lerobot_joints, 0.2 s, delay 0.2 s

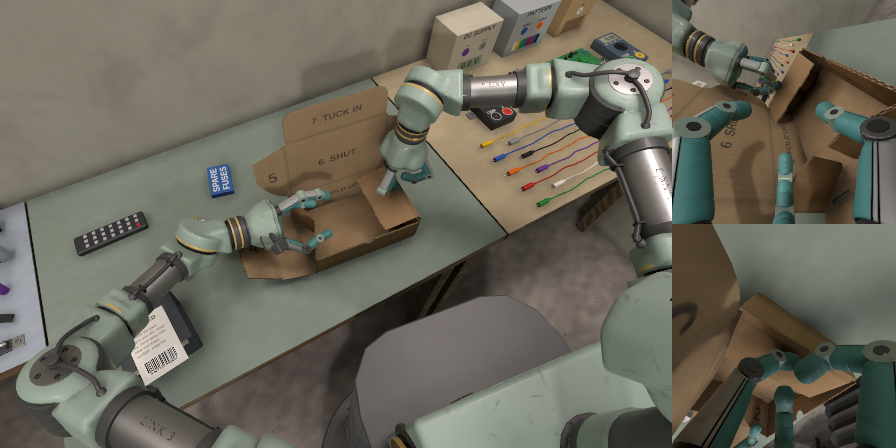R joints 101 24 -105 89 -103 89 29, 534 -82 82, 1 9 -100, -99 -12 -2, 16, tips 0 10 138, 17 10 108, -16 10 108. L joints 77 52 -99 94 -18 47 122, 508 94 105, 8 -98 -19, -86 3 -50, 76, tips 0 46 147, 40 -23 147, -40 -21 147. Torso joints 260. Base. Camera 93 215 763, 49 -19 -85, -34 -94 1
{"right_j1.pos": 101.0, "right_j2.pos": 23.7, "right_j3.pos": -105.4, "right_j4.pos": 89.0, "right_j5.pos": -103.5, "right_j6.pos": 88.7, "right_j7.pos": 29.2, "right_grip.pos": 11, "right_thumb_x.pos": 0.0, "right_thumb_y.pos": 10.5, "right_thumb_z.pos": 138.0, "right_index_x.pos": 16.7, "right_index_y.pos": 9.6, "right_index_z.pos": 108.0, "right_middle_x.pos": -16.2, "right_middle_y.pos": 9.6, "right_middle_z.pos": 108.1, "left_j1.pos": 76.8, "left_j2.pos": 51.6, "left_j3.pos": -98.8, "left_j4.pos": 93.9, "left_j5.pos": -17.6, "left_j6.pos": 46.8, "left_j7.pos": 121.5, "left_grip.pos": 53, "left_thumb_x.pos": 0.0, "left_thumb_y.pos": 45.6, "left_thumb_z.pos": 146.6, "left_index_x.pos": 40.4, "left_index_y.pos": -23.2, "left_index_z.pos": 146.8, "left_middle_x.pos": -40.1, "left_middle_y.pos": -21.1, "left_middle_z.pos": 146.7, "t1.pos": 260.1, "forward.pos": 0.0, "left.pos": 0.0, "turn_left.pos": 0.0}

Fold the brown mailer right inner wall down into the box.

{"right_j1.pos": 101.4, "right_j2.pos": 23.0, "right_j3.pos": -106.0, "right_j4.pos": 88.8, "right_j5.pos": -104.0, "right_j6.pos": 89.3, "right_j7.pos": 29.6, "right_grip.pos": 19, "right_thumb_x.pos": 0.0, "right_thumb_y.pos": -27.9, "right_thumb_z.pos": 156.4, "right_index_x.pos": 16.8, "right_index_y.pos": 9.7, "right_index_z.pos": 108.0, "right_middle_x.pos": -16.0, "right_middle_y.pos": 9.2, "right_middle_z.pos": 107.7, "left_j1.pos": 76.7, "left_j2.pos": 51.8, "left_j3.pos": -98.6, "left_j4.pos": 94.1, "left_j5.pos": -17.5, "left_j6.pos": 46.8, "left_j7.pos": 121.4, "left_grip.pos": 57, "left_thumb_x.pos": 0.0, "left_thumb_y.pos": 49.4, "left_thumb_z.pos": 146.6, "left_index_x.pos": 40.7, "left_index_y.pos": -23.4, "left_index_z.pos": 146.8, "left_middle_x.pos": -44.3, "left_middle_y.pos": -20.2, "left_middle_z.pos": 146.8, "t1.pos": 259.3, "forward.pos": -0.1, "left.pos": 0.0, "turn_left.pos": 0.0}
